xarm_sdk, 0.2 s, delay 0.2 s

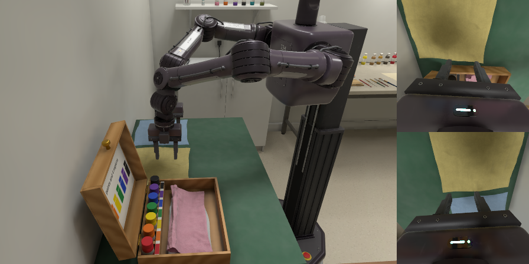R 552 -45 110, 0 0 -100, 99 -16 0, 54. L 581 134 110, 1 0 -100, -99 16 0, 54. Base. Camera 611 961 681, -15 -85 -50, -99 17 1
right.set_servo_cartesian([552.0, -45.2, 109.5, 180.0, 0.0, 80.8])
right.set_gripper_position(417)
left.set_servo_cartesian([580.8, 134.0, 110.3, -179.8, 0.3, -99.2])
left.set_gripper_position(418)
base.move(0.0, 0.0, 0.0)

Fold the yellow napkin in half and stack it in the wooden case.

right.set_servo_cartesian([560.4, -44.8, 93.6, 180.0, 0.0, 80.8])
left.set_servo_cartesian([589.4, 134.0, 94.1, -179.7, 0.3, -99.1])
base.move(-0.1, 0.2, 0.0)
